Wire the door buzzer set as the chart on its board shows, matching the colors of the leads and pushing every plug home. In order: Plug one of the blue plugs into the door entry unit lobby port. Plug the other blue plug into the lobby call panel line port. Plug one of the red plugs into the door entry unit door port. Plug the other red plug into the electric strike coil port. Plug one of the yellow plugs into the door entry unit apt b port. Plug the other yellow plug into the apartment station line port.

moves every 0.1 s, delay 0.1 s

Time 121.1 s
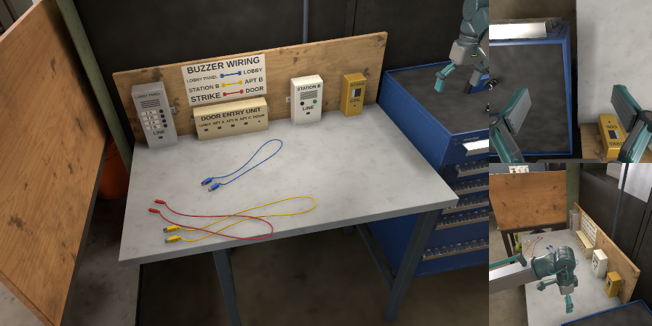C541 R641640479500600500401500485096e640591455

hold
B504500500
B515500500
B531500500
B546500500
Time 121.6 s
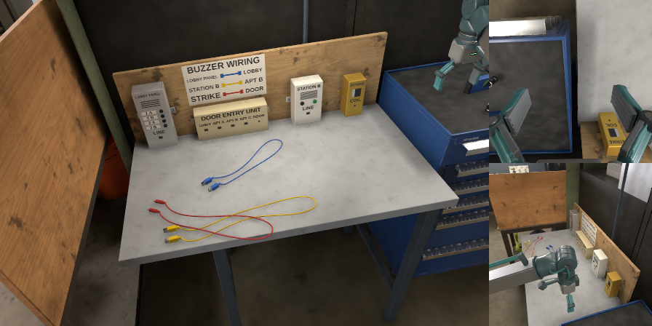C541 R641640482500600500401500485096e640591457

B556500500
B560500500
B560500501
B556500501
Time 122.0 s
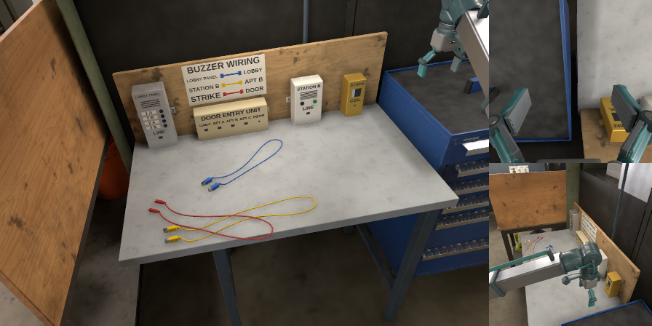C541 R637640505500600500401500485096e636591478

B548500500
B536500500
B520500500
hold
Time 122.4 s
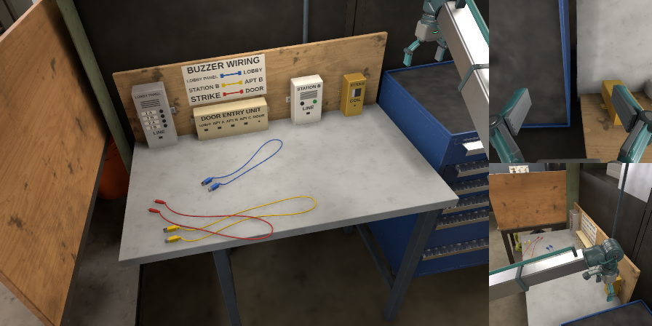C541 R634641524500600500401500485096e633591499

hold
hold
hold
hold
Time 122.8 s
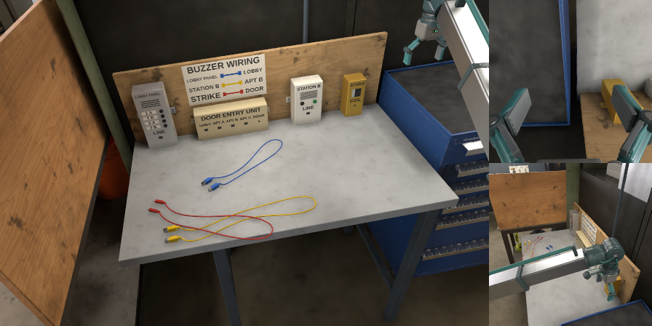C541 R634640524500600500401500485096e633591500

hold
R492502498500497501460
R481505495501492503460
R463509490502485506460
R447512485503479508460
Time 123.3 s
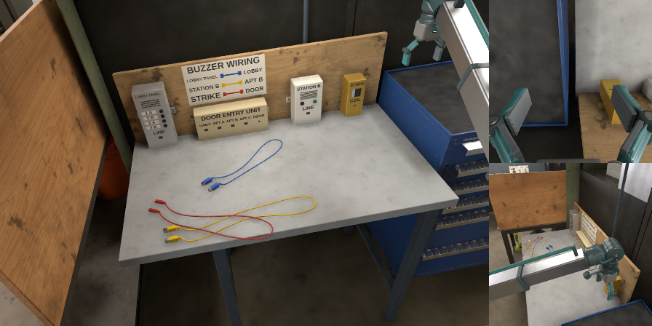C541 R632641524499600500402499482094e632592500

R435515481503474509460
R429517480504472510460
R425518479504472511469
R424518479504472511500
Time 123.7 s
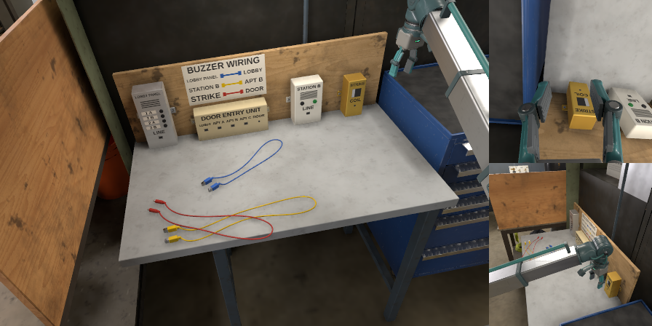C541 R613645519490599502410492458043e620596494

R424518478503473511500
R423518478503474510500
R422519477503475510500
R421519477503476509500
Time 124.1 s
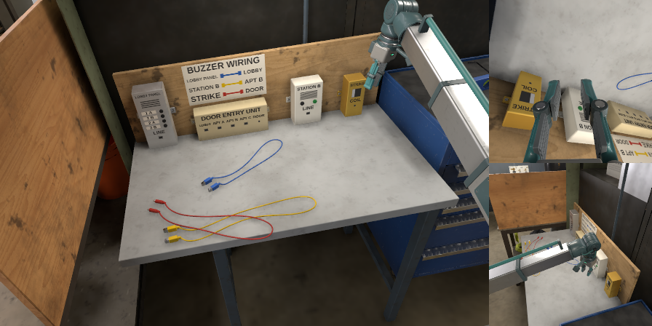C541 R589651513478598501428485432026e604602488

R421519477503477509500
R421519477503478509500
R421520477503479509500
R421520476503480508500
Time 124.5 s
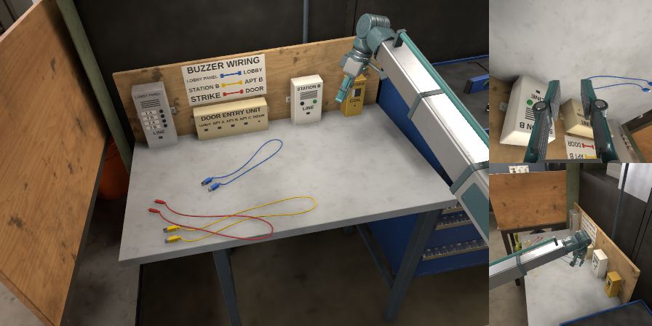C541 R564657506469595498449482416026e587609484

R421520476503480508500
R421520476502480508500
R421521477502480508500
R421521477502480508500
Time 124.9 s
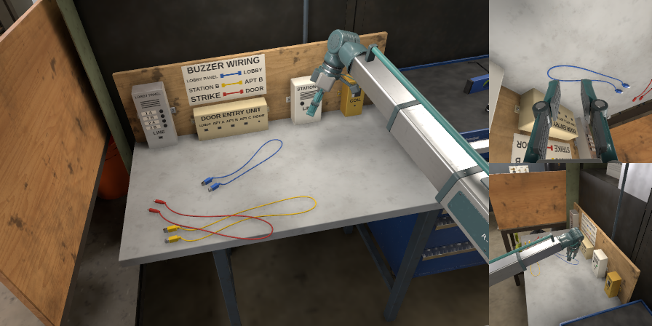C541 R538664499462592493471481406026e568616480

R422521477503479508500
R423522476503478509500
R424521477503476509500
R424521476503475510500
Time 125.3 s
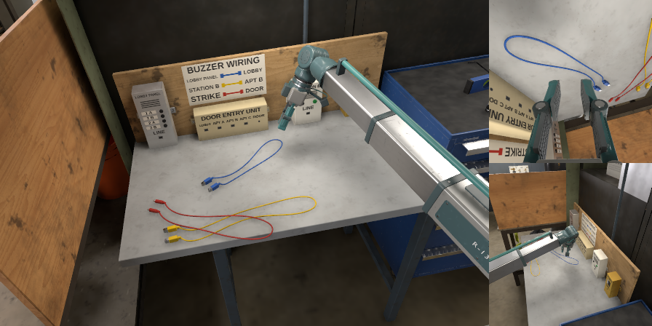C541 R513671492457589486495482402026e548624478

R425522477503474510500
R426522477504474511500
R428524477504473511500
R430524477504472511500
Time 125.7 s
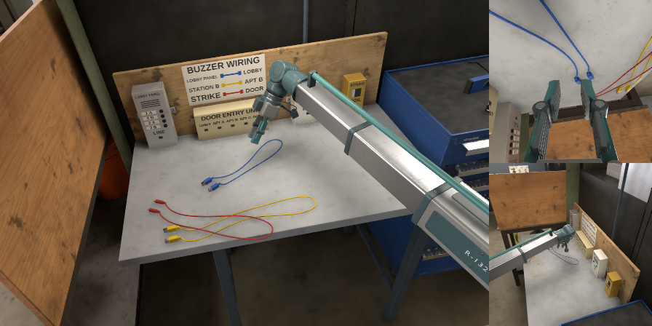C541 R489677486453585477524487404026e528632477

R434525477503473510500
R440526479503474510500
R455523484503480508500
R469518488502485506500
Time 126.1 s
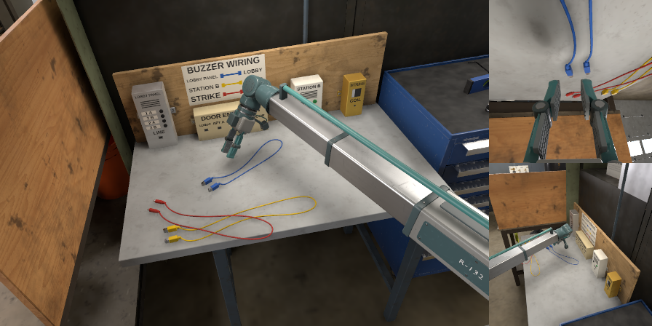C541 R468685479452581466553495415026e509641478

R484512493
R493505496500496502500
hold
hold
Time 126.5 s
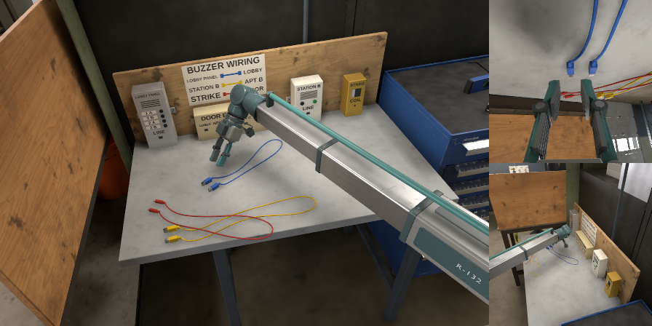C541 R460690476453579461564500423026e501646478

hold
R496507497
R491514493
R485522489500499500500
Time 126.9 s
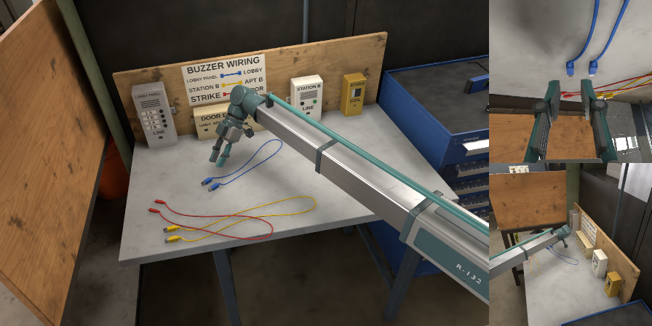C541 R459691476453579460564500423026e501646478

R483526486
R484526487
R486522488
R489517491
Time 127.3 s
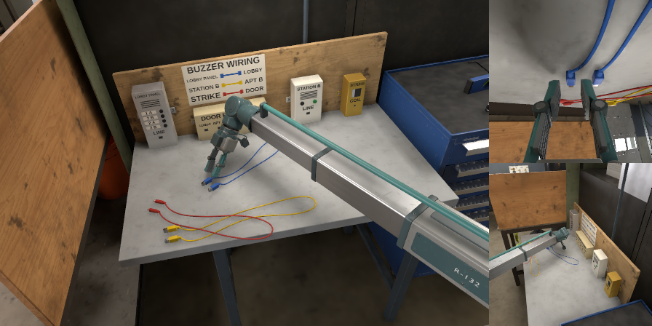C541 R454699472453579460565500424026e497653475

R493511494500500500474
R497506497
hold
hold
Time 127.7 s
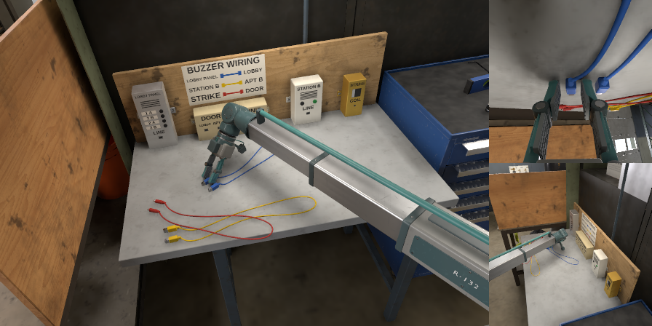C541 R452702470453579460565500424024e494657473

hold
hold
hold
hold
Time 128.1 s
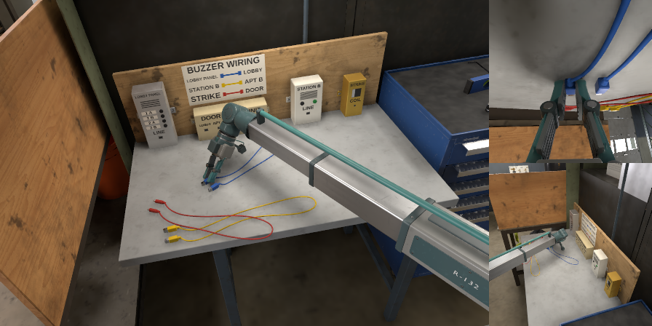C541 R452703470453579460565500424012e494657473

R499495501498502501500
R499490502494506502500
R499484504488512504500
R499481506481518506500
R499479510476522508500
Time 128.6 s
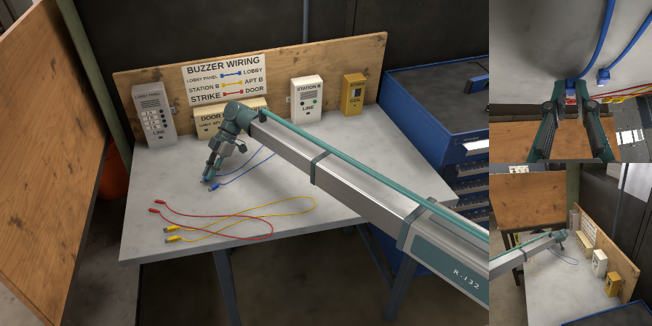C541 R451699470448574458559496419012e495657474

R498479512474524510500
R499479515473525510500
R499480517473525510500
R499482519472525510500
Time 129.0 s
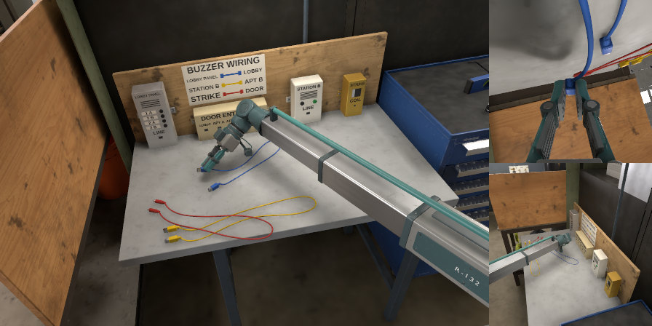C541 R451693474430556456537477410012e504659478

R499484521472525510500
R499487523472525510500
R500488524473526510500
R501491525473526510500
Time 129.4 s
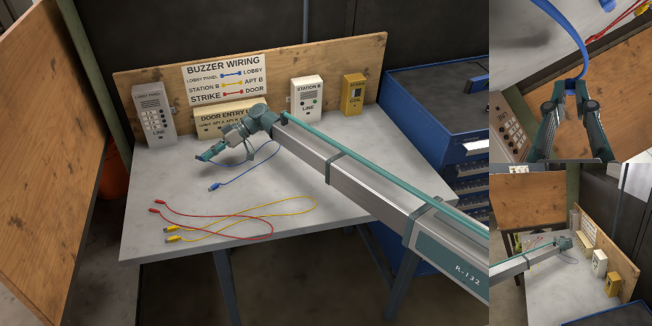C541 R450688481413535464517453414012e512665480

R501494526473526510500
R500496526472526510500
R500498526472525510500
R501500526473525510500
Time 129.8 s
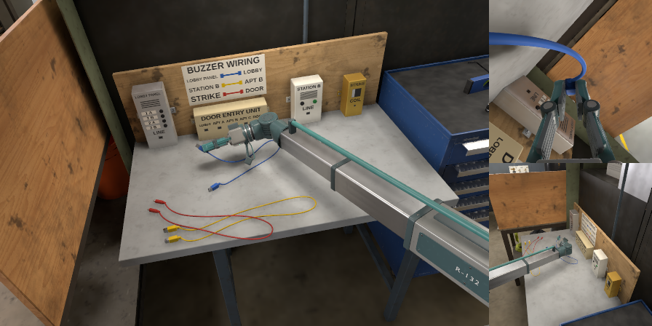C541 R451685489403516483501430429012e519673478

R501503526473526510500
R501505526473526510500
R500509524473526510500
R500512523473526510500
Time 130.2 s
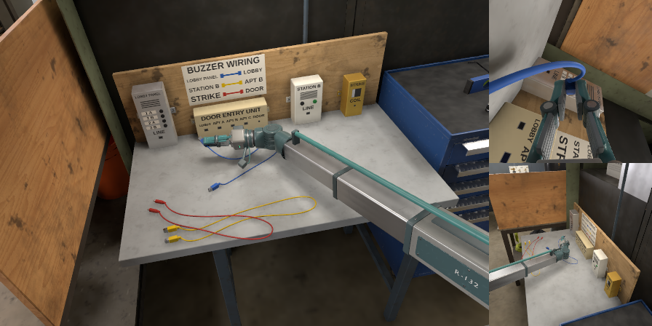C541 R451686497400503508493412454012e521680473

R500515521473525510500
R500517519473525509500
R500518516475523508500
R500515511480519506500
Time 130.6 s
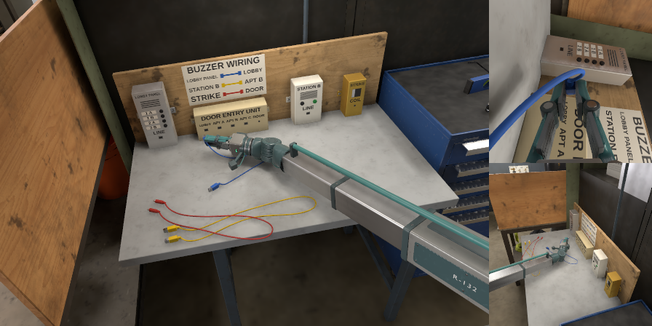C541 R451691504406498535496401484012e519687465

R500511507486513505500
R500506504492508503500
hold
hold
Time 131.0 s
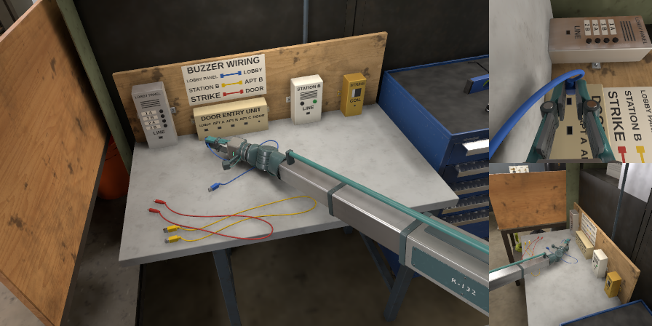C541 R451694507412500548500400499012e516689459

R500501500
hold
hold
R500501509
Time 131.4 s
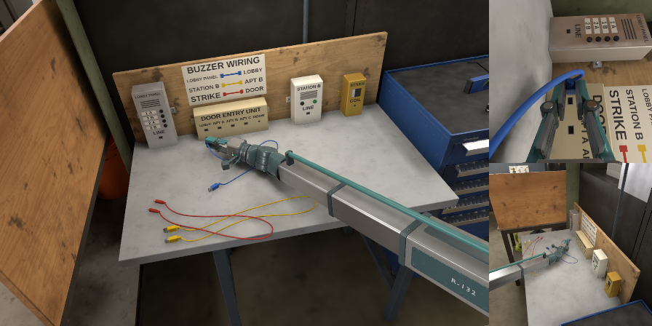C541 R451695507413500549500400500012e515690459

R499502518
R498503526
R496502529
R496501525
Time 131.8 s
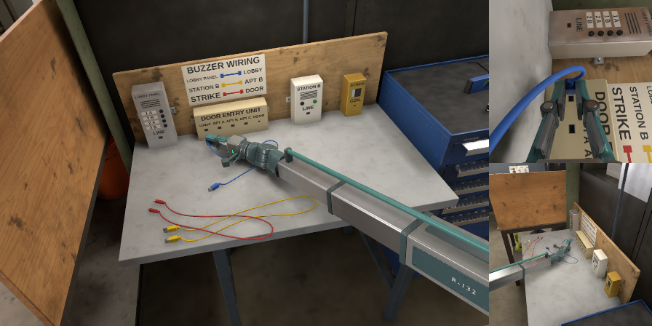C541 R451695512413500549500400500012e515690463

R497500521
R498500515
R498500513
R498500513
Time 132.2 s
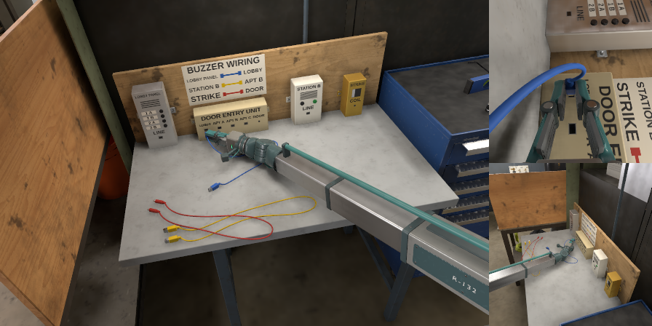C541 R450695519413500549500400500012e514691470

R497500514
R497499516
R497500517
R498500515
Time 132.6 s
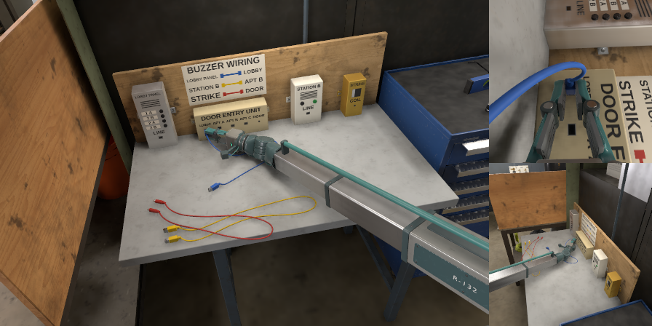C541 R449695522412500548500400500012e513691474

R498500512
R499500504
R500500501
R500500500
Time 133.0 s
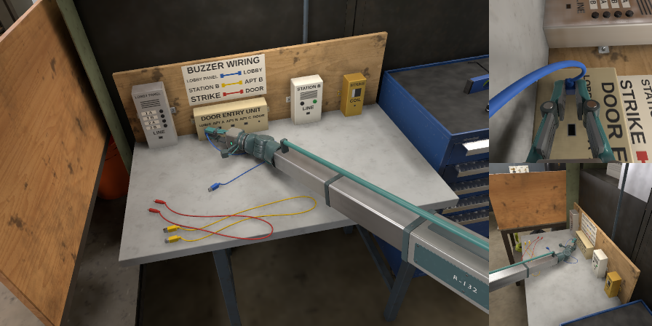C541 R449695523412500548500400500012e513691476

hold
hold
R500500500500500500500
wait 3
R501500500500500500514
hold
hold
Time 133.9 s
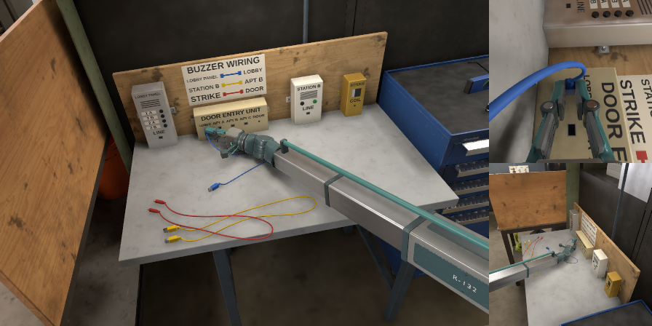C541 R449695523412500548500400500012e513691475

R500500500
hold
hold
hold
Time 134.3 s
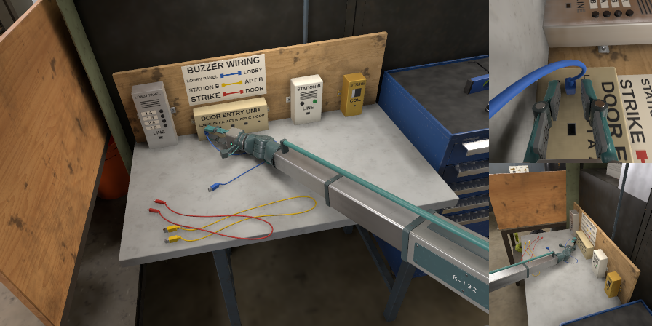C541 R449695523412500548500400500026e513691475

hold
R506500497
R512499493
R518498489504497499500
R521496487508493497500
R521494486514487495500
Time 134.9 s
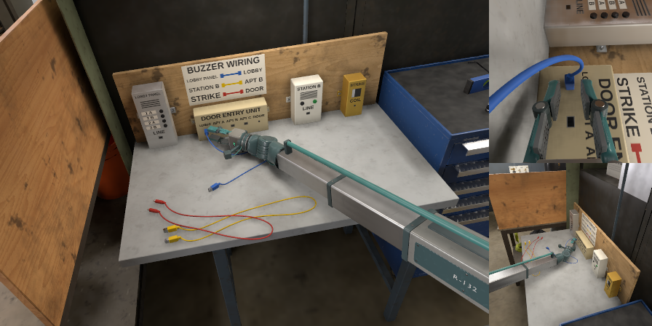C541 R453695521412499547499400498026e516690473

R520491486519482493500
R518487485523478492500
R515483485526476491500
R512478485527475491500
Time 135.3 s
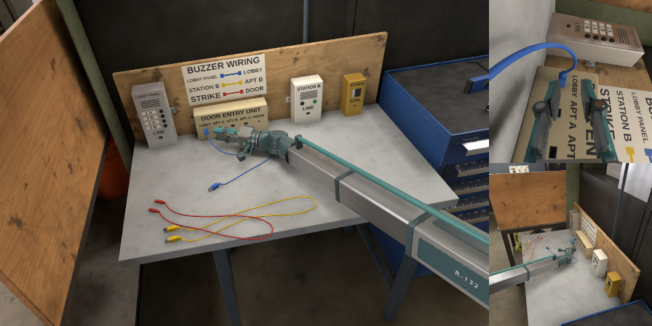C541 R459692516404499529494403477026e525689477

R509474484527475491500
R507473481527475490500
R506473476527475490500
R506477470527474490500
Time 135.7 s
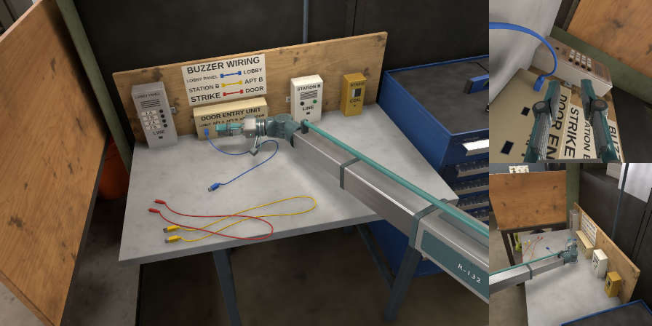C541 R462684510400505503494415448026e530680486

R507482464527474490500
R509488459527474491500
R510492455527475491500
R510496454527475491500
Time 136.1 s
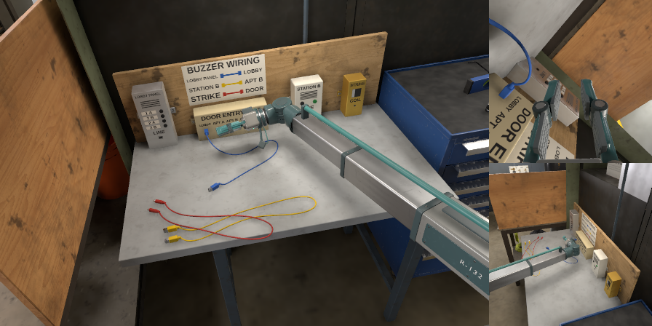C541 R464678499404519479503434425026e530667489

R509500455527475490500
R508503458527474490500
R507506460527474490500
R506508464527474490500
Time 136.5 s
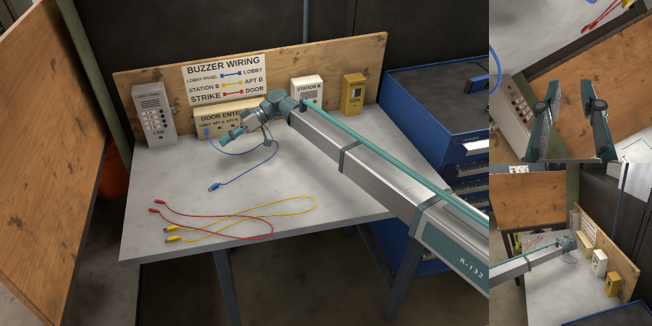C541 R466678485416538463520458412026e527657485

R505510467527475490500
R503514470527475490500
R500516473527475490500
R499519478526475490500
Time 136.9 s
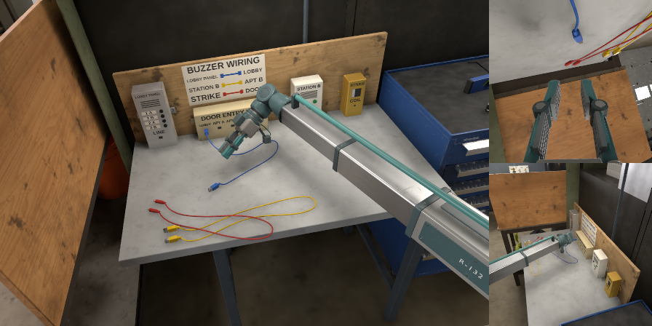C541 R467682474433559456542481411026e520649479

R497520483524477491500
R497517489519482493500
R497512493514487495500
R499507497508492497500
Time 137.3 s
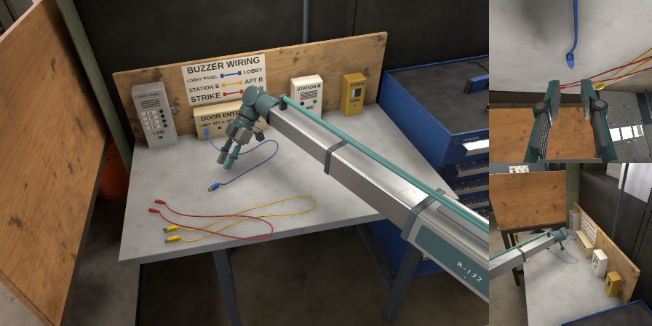C541 R467688469449576459561497421026e510645472

hold
hold
hold
hold
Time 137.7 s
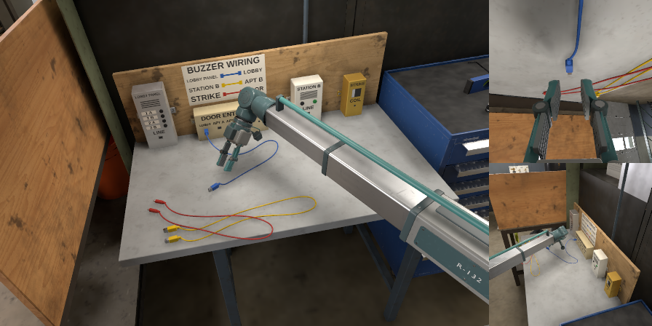C541 R466689468453579460565500424026e508645471

R495507497
R490515493
R485525489
R482530486
R483530487
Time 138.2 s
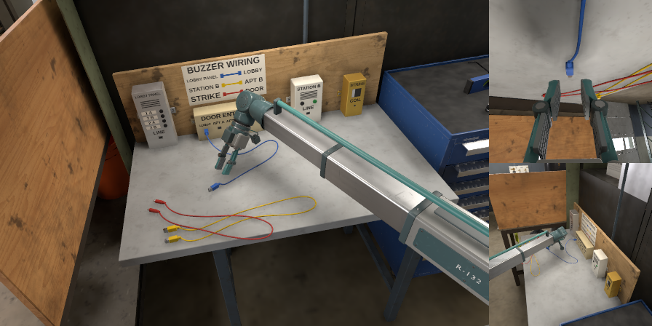C541 R464692467453579460565500424026e505648469

R485525488
R489518491
R493512493500500500474
R497507496
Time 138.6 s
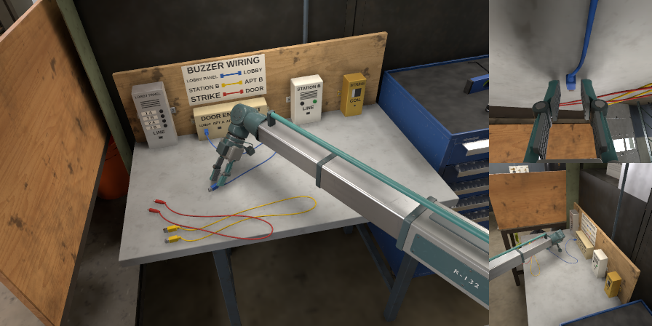C541 R459701463453579460565500424026e501656466

hold
hold
hold
hold
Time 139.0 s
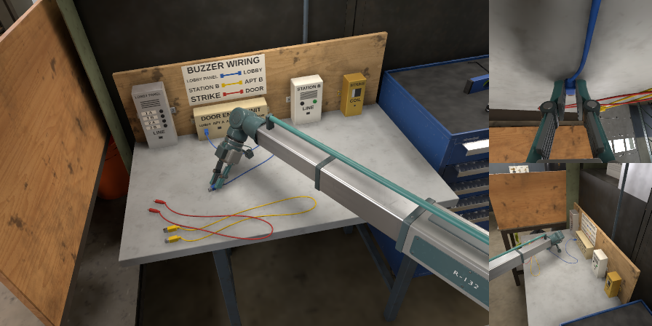C541 R458703462453579460565500424012e500657465

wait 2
R499495501498502501500
R497489502495505502500
R494482504489511504500
R491478505483516506500
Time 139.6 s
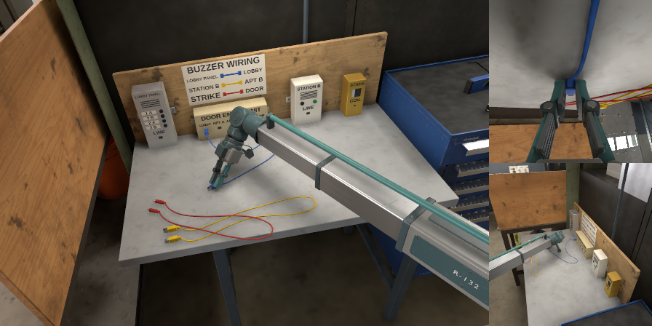C541 R458701462451577459563498422012e501657465

R487476508478520508500
R484475509475522509500
R481475512474523509500
R479477514474524509500
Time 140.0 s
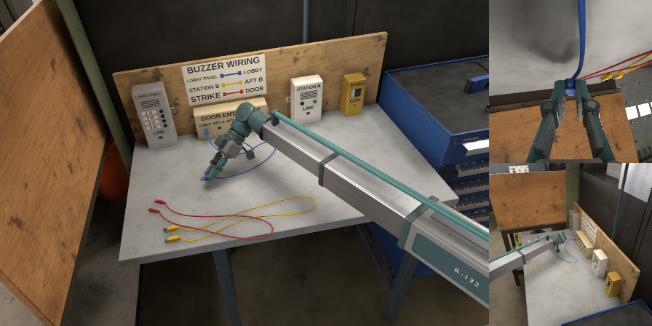C541 R454693464436562455546484412012e504657469

R475480516475524509500
R472483518475524509500
R468486519475523509500
R465489521475523509500
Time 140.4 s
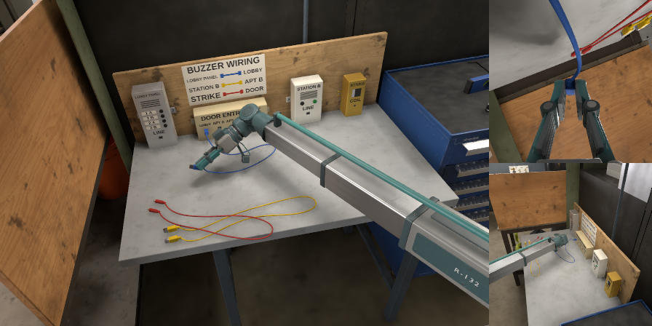C541 R446687470419543460525463411012e506661472

R462491523475523510500
R460493524475524510500
R459495525475524509500
R459498525475524509500
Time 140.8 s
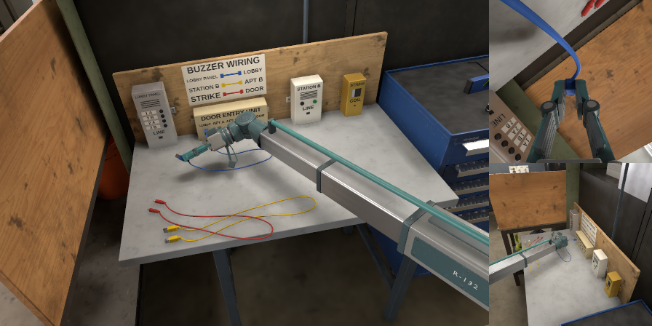C541 R434684477407524473508441420012e502667473

R460499525475524509500
R462501524475524509500
R465504524475524509500
R468507523475524509500
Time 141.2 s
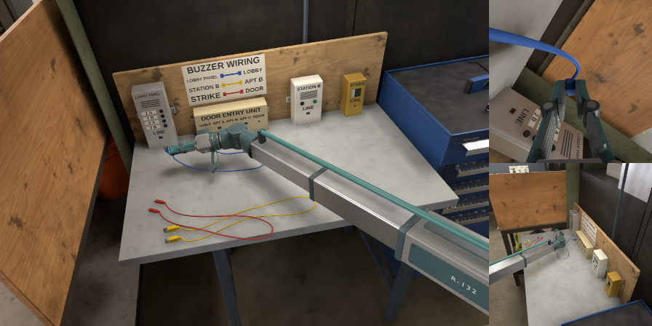C541 R421683485401509493497421438012e494674470

R471509522475523509500
R475512522475524509500
R479515521475524509500
R482518520475524509500
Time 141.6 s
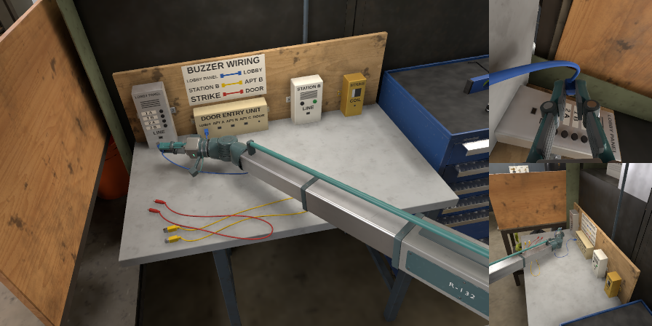C541 R412686493402500518493407464012e486682465

R486519518475523509500
R490520516477521508500
R494518512482517506500
R497514508487512504500
